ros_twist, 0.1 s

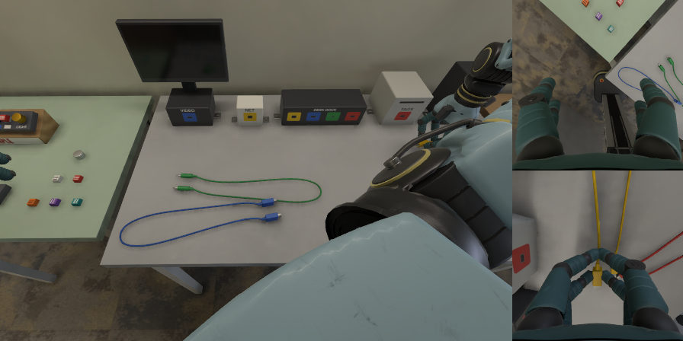R 129 -691 57, 0 0 -100, -92 39 0, 0, tips 19 -3 131, 19 6 132, -19 11 131, -19 -12 131. L 489 172 263, 0 0 -100, 0 -100 0, 112, tips 19 66 131, 19 -66 131, -19 -66 131, -19 66 131. Base. Head -40 55. Camera 108 -48 526, 44 -37 -82, -64 -77 0

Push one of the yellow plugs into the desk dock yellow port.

right_twist: {linear: {x: 0.037, y: 0.033, z: 0.020}, angular: {x: 0.00, y: 0.00, z: 0.61}}
right_gripper: {position: 0.000}
right_thumb: {thumb_x: 0.000, thumb_y: 0.000, thumb_z: 0.000}
right_index: {index_x: 0.000, index_y: 0.000, index_z: 0.000}
right_middle: {middle_x: 0.000, middle_y: 0.000, middle_z: 0.000}
right_ring: {ring_x: 0.000, ring_y: 0.000, ring_z: 0.000}
left_twist: {linear: {x: 0.000, y: 0.000, z: 0.000}, angular: {x: 0.00, y: 0.00, z: 0.00}}
left_gripper: {position: 0.112}
left_thumb: {thumb_x: 0.000, thumb_y: 0.000, thumb_z: 0.000}
left_index: {index_x: 0.000, index_y: 0.000, index_z: 0.000}
left_middle: {middle_x: 0.000, middle_y: 0.000, middle_z: 0.000}
left_ring: {ring_x: 0.000, ring_y: 0.000, ring_z: 0.000}
cmd_vel: {linear: {x: 0.000, y: 0.000}, angular: {z: 0.00}}
head: {pan: 0.00, tilt: 0.00}
